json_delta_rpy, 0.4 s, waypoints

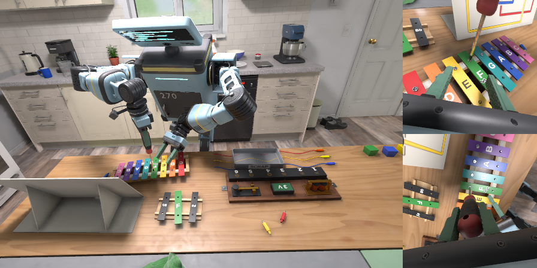R 492 2 208, -1 1 -100, -72 -69 0, 32. L 432 29 72, 76 -36 -54, -42 -91 0, 60. Base. Camera 1067 397 637, -81 -23 -53, -24 97 -5

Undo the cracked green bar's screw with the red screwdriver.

{"right": {"position": {"x": -0.5, "y": -0.6, "z": -4.9}, "rotation": {"roll": 0.1, "pitch": 0.3, "yaw": -19.2}, "grip": 0.00}, "left": {"position": {"x": -0.2, "y": -0.1, "z": 0.0}}}
